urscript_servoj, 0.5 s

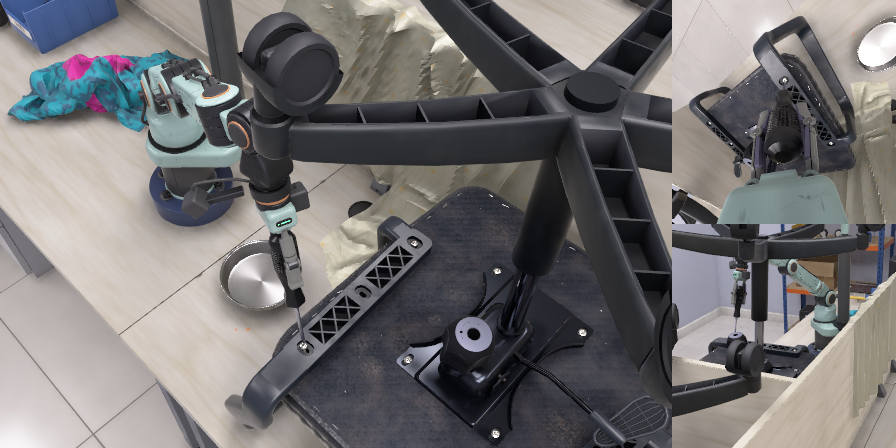R joints -23 46 6 22 -22 99 -66, 454 234 1154, 21 11 -97, -88 -40 -23, 32. Camera 910 288 1828, -61 1 -79, 1 100 0
servoj([-0.4082, 0.8014, 0.0967, 0.3834, -0.3924, 1.7358, -1.1536])
rq_move(167)

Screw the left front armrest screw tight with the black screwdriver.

servoj([-0.4099, 0.8054, 0.0989, 0.3796, -0.4091, 1.7395, -1.1800])
rq_move(178)
